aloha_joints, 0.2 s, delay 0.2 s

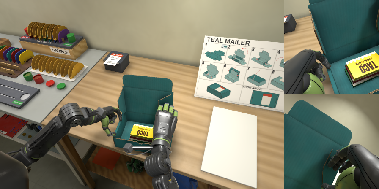R joints 17 13 -34 112 -32 -41 53, 563 -50 971, 77 21 -60, 61 0 79, 36, tips 15 22 124, 21 72 125, 4 73 125, -13 73 122, -27 75 109. L joints 29 30 -28 118 32 -82 57, 491 116 919, 4 -42 -91, -99 -12 1, 41, tips 15 -9 117, 15 -86 118, 6 -44 74, -10 -40 66, -21 -39 60. Torso joints 422. Base. Camera 80 -206 1580, 65 31 -69, 37 -93 -7
[0.501, 0.522, -0.495, 2.054, 0.551, -1.439, 0.994, 0.42, 0.015, -0.009, 0.117, 0.015, -0.086, 0.118, 0.006, -0.044, 0.074, -0.010, -0.040, 0.066, -0.021, -0.039, 0.060, 0.294, 0.226, -0.600, 1.950, -0.550, -0.718, 0.929, 0.37, 0.015, 0.022, 0.124, 0.021, 0.072, 0.125, 0.004, 0.073, 0.125, -0.013, 0.073, 0.122, -0.027, 0.075, 0.109, 0.422, 0.000, 0.000, 0.000]

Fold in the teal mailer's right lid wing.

[0.485, 0.522, -0.504, 2.039, 0.545, -1.424, 0.986, 0.49, 0.010, -0.005, 0.117, 0.014, -0.091, 0.120, 0.006, -0.044, 0.075, -0.010, -0.040, 0.067, -0.021, -0.039, 0.060, 0.382, 0.206, -0.652, 1.824, -0.594, -0.704, 1.017, 0.38, 0.015, 0.021, 0.124, 0.020, 0.072, 0.125, 0.004, 0.073, 0.125, -0.013, 0.073, 0.122, -0.027, 0.075, 0.109, 0.422, 0.000, 0.000, 0.000]
